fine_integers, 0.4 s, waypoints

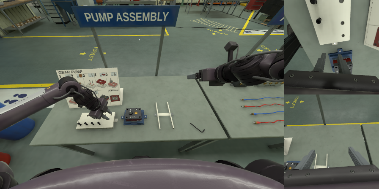R 477 -297 367, 70 6 -71, 8 -100 0, 92. L 410 201 116, 0 -29 -96, 97 -24 7, 32. Base. Camera 130 -3 674, 62 -2 -78, -4 -100 0
47682,-29736,36656,-28717,-1086,-11890,9184,40989,20097,11571,22936,17675,-2691,3182,0,0,0

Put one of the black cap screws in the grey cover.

47686,-29732,36666,-28722,-1088,-11887,9184,40041,24394,11206,14709,26928,-1914,3182,-8,2,-3
